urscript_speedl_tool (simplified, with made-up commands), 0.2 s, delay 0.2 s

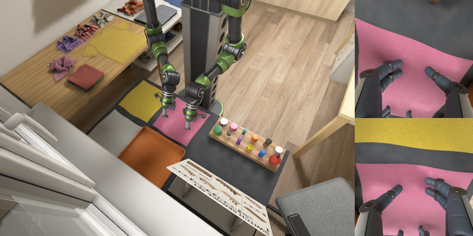R -114 977 639, 0 100 0, 44 0 90, 46, tips 0 -32 145, 12 31 147, -12 31 147. L 13 977 551, 0 100 0, -38 0 -92, 45, tips 0 31 145, 12 -31 146, -12 -31 146. Base. Camera 1000, -6 85 52, 100 7 0

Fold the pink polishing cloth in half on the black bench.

right: speedl(in_tool([0.000, -0.003, 0.011, 0.00, 0.00, 0.00]), a=5)
right: rq_move(162)
right: set_thumb([0.000, 0.000, 0.000])
right: set_index([0.000, 0.000, 0.000])
right: set_middle([0.000, 0.000, 0.000])
left: speedl(in_tool([-0.001, -0.005, 0.005, 0.00, 0.00, 0.00]), a=5)
left: rq_move(163)
left: set_thumb([0.000, 0.000, 0.000])
left: set_index([0.000, 0.000, 0.000])
left: set_middle([0.000, 0.000, 0.000])
set_base([0.000, 0.000, 0.00])
